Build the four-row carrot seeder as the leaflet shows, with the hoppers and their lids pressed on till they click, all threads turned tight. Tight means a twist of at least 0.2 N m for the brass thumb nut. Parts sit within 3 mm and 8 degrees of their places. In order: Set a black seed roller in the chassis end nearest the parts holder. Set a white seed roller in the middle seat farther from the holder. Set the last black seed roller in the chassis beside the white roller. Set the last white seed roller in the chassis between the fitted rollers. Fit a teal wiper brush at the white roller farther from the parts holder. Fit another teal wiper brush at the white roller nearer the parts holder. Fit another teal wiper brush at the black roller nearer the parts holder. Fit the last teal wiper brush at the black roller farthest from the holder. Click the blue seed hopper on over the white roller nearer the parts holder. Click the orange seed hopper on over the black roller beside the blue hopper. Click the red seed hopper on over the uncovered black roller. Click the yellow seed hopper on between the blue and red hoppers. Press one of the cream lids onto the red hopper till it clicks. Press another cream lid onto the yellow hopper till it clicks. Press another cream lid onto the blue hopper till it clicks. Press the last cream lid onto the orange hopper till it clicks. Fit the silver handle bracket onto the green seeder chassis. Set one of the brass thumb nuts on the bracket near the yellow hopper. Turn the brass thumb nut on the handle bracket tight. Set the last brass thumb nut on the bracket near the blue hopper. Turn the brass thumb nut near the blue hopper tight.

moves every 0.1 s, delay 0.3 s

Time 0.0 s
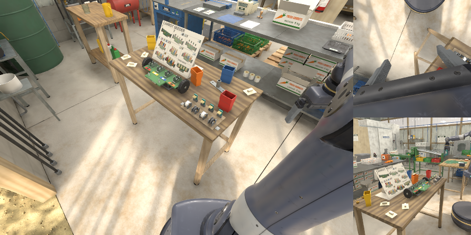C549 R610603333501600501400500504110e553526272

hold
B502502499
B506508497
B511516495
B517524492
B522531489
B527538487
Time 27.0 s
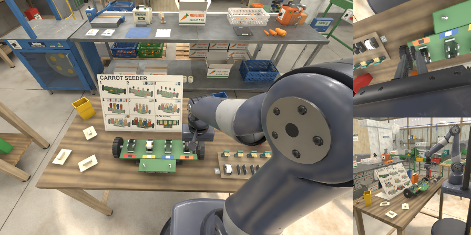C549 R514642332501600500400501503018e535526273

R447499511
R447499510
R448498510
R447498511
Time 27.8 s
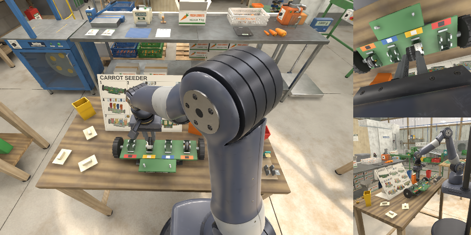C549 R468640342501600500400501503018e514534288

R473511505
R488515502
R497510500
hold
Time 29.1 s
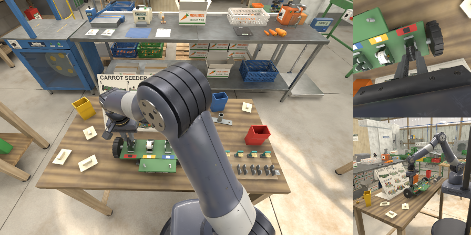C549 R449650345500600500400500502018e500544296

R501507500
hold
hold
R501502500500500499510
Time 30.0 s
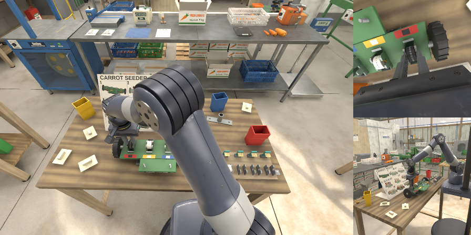C549 R449655345500600499400500502025e498545298

R510479497
R524478494
R538485492
R547495490
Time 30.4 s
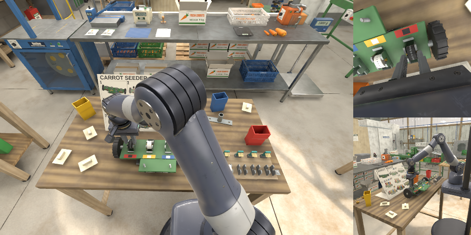C549 R450651345500600500400500502025e501543296

R551502488
R552504488
R553504488
R553504489
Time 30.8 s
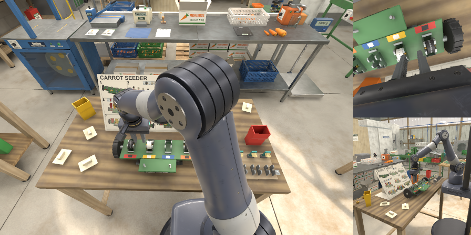C549 R467647341499600500400499502025e513535290

R553504489
R552504488
R552504488
R552504488
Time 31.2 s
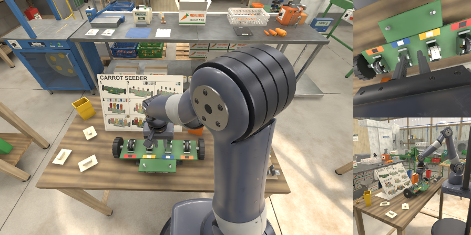C549 R490649336499600500400499502025e524530285

R552504489
R552504489
R552504489
R552504489
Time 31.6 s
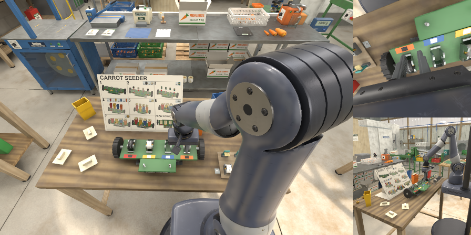C549 R513651331499600500400499502025e533527279

R553504489
R553504489
R549508490
R544515491
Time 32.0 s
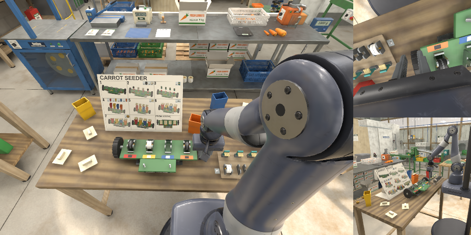C549 R536653326500600500400500502025e540526275

R534521494
R518523497
R507518499
R502508500500501500500
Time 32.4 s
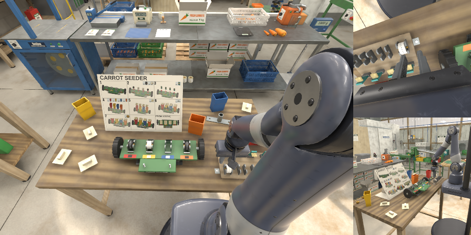C549 R556658322500600500400500502025e546527280

hold
hold
hold
hold
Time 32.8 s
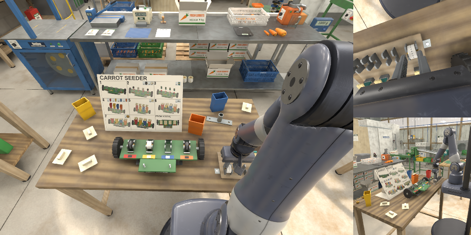C549 R559664321500600500400500503025e549529286

R499505501500499500500
R499510501
R500508500
R500503500
hold
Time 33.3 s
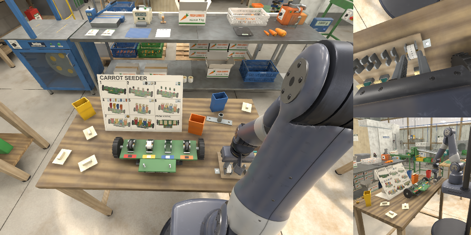C549 R559665322500600500400500502025e549530289

hold
R500500499500500500474
hold
hold
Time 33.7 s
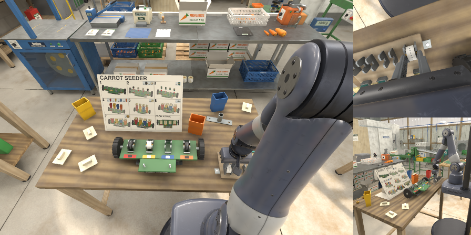C549 R559667322500600500400500502025e549530290

hold
R501499500
hold
hold
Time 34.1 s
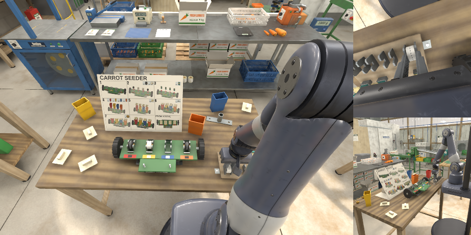C549 R559667322500600500400500502018e549530290

R500500500
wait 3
R500489500
R500477500
R497463501
R492454502
R479458507
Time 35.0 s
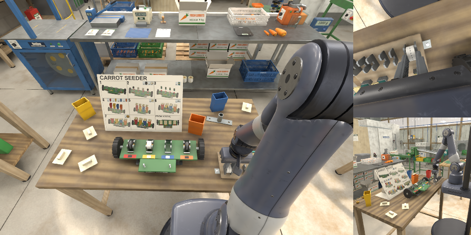C549 R559664321500600499400500502018e548528284

R465470512
R455482515
R451491516500500500500
R449496517
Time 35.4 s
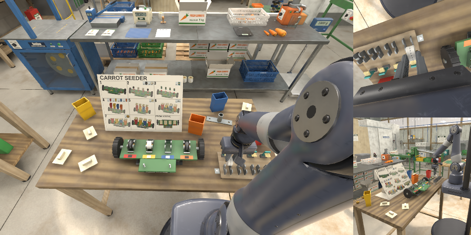C549 R552646324500600500400500502018e541525267

R449497518
R449497517
R448497517
R448497517
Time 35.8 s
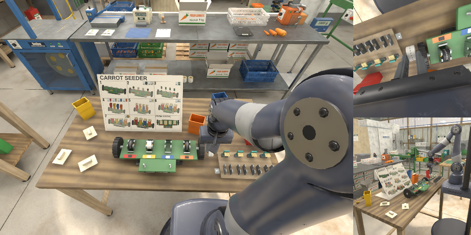C549 R530642331501600500400501502018e538525271

R448497518
R452499516
R457503514
R471511509
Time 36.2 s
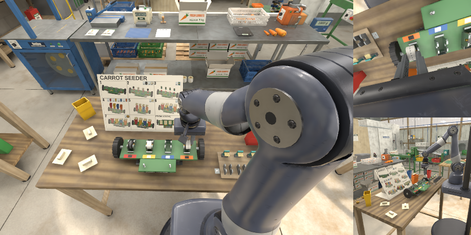C549 R507640339501600500400501502018e531527280

R486516505
R497511502
R500504500
hold
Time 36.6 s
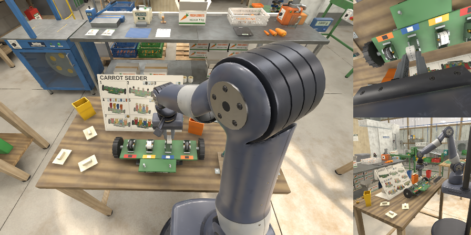C549 R492643344501600500400501502018e524531287

hold
R501501500
R502504500
R502508499
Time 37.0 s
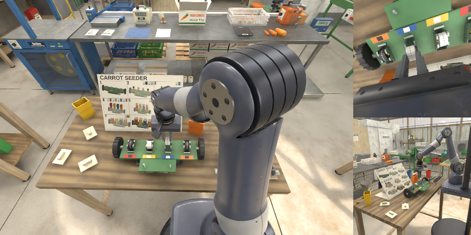C549 R491645344500600500400500502018e523531288

R501510499
R501513499
R501514500
R501513500
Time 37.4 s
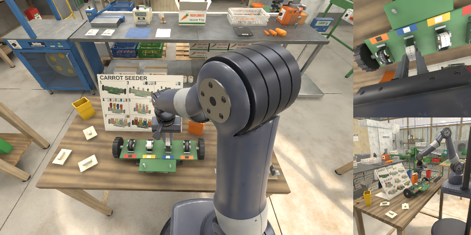C549 R491648344500600500400500502018e522532290

R501511499
R501506499
hold
hold
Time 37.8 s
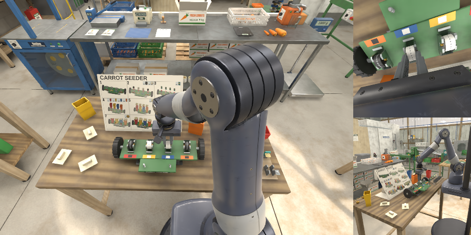C549 R491654344500600500400500502018e520534293

R501501500500501500510
R501501500500501500507
R501501499500500500500
R500500499
R501495499
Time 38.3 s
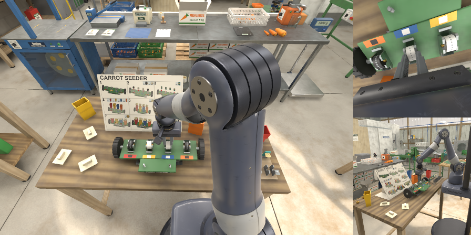C549 R491655344500600500400500503027e520534294

R501487499
R508480499
R521476498
R534482497501500500509
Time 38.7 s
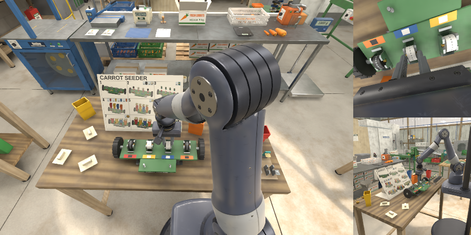C549 R491653344500600500400500503025e521533292

R544493496
R549499496
R551501495
R551501495501500500500
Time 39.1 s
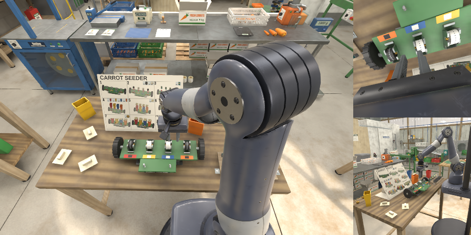C549 R502645343500600501400500503034e529529285

R550501496
R551501496
R550501496501500499500
R550502496
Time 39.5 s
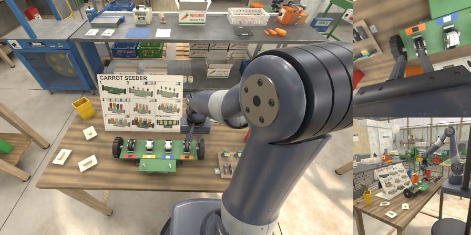C549 R524646342499600502400499503034e537527281

R550504496
R544512497501500500500
R534525498
R521530498
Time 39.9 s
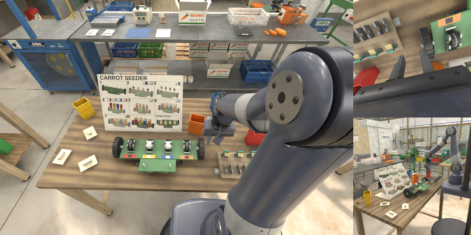C549 R546647340500600503400500503034e543527280

R510527499
R502516500
R500507500
hold
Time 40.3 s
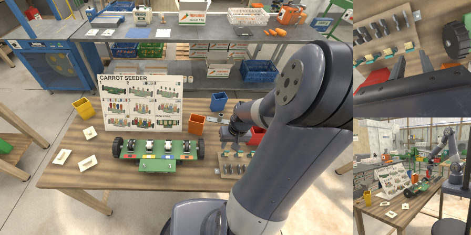C549 R559657339499600503400499503034e548530289

hold
hold
R500504500
R500510500
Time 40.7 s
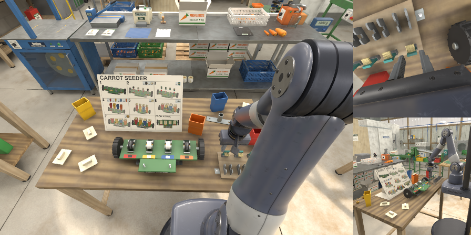C549 R559660339500600503400500503034e548531291

R500512500
R500511499
R501506499501499499500
hold
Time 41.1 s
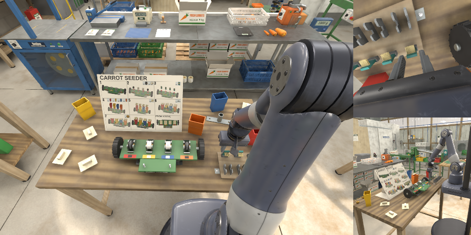C549 R559664339500600503400500503034e549532295

R500500500500500500500
R500500500500501500465
R500500500500500500500
hold
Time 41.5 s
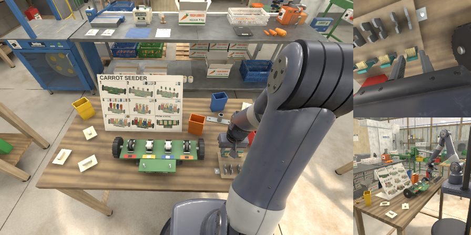C549 R559666339501600504400500502034e549533296

hold
hold
hold
R500489499
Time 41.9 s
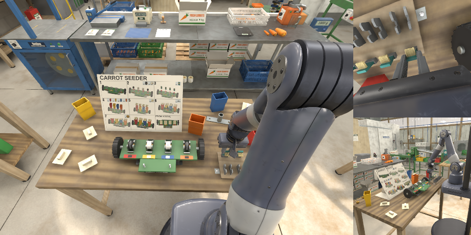C549 R559666339501600504400501502022e549533296

R500477499
R499462500
R496453501
R484454502
R471460503
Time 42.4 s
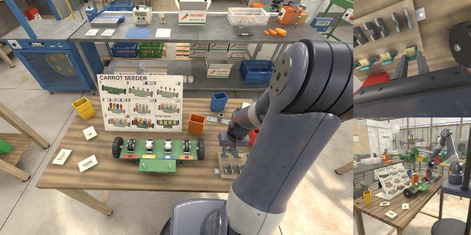C549 R559659339501600504400501502022e547529287

R459475505
R451488507499500501500
R448496508
R447499507499500501500
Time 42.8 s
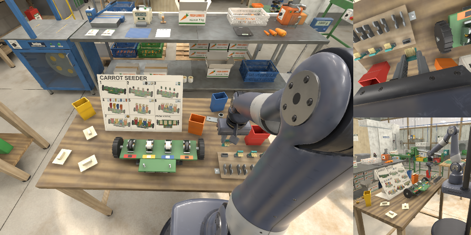C549 R550640340501600504400501502022e541526274

R446500507
R447500507499500500500
R448500508
R447500508
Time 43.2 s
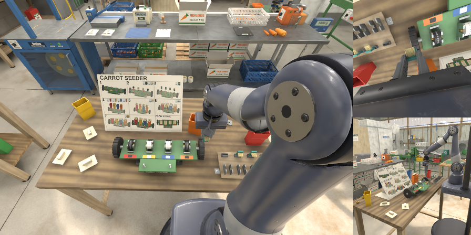C549 R526638343501600503400501502022e536526277

R446500508499500501500
R447500507
R448500507
R448501508
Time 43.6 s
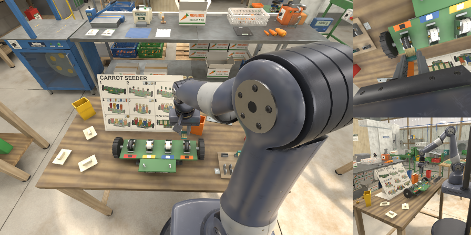C549 R503637347501600502400501502022e528529284

R452508507499500501500
R461516505
R477521503
R491521501
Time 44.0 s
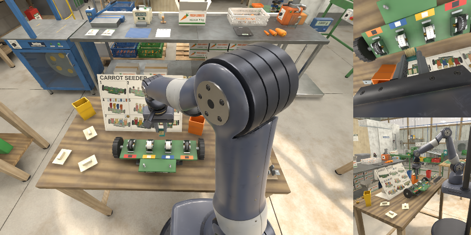C549 R479638350501600501400501502022e517534292

R499513500
hold
hold
hold
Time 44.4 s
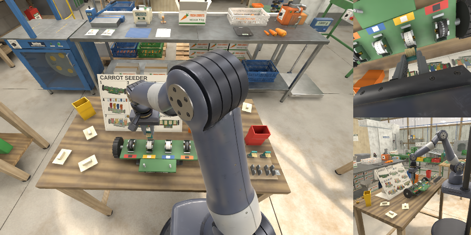C549 R470647351500600500400500502022e512538296

R502504499
R502509499
R501511500
R501510500
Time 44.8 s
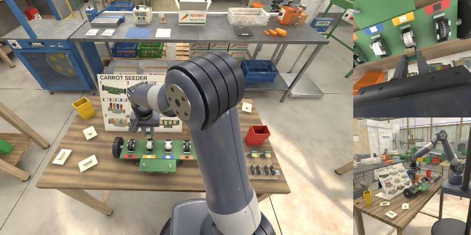C549 R470648351500600500400500502022e511538297

R501508499
R501506499
R501503500
hold
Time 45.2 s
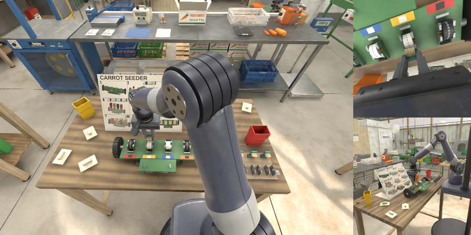C549 R470653351500600500400500502022e510540299

hold
R501501500500500500512
hold
hold
hold
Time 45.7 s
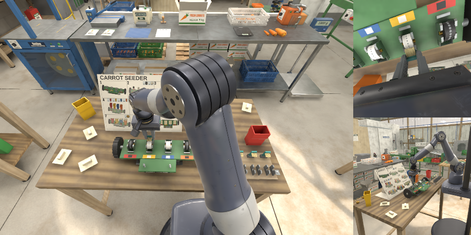C549 R470653351500600500400500502022e510540299

R501494499
R501484499
R506476499
R515472498
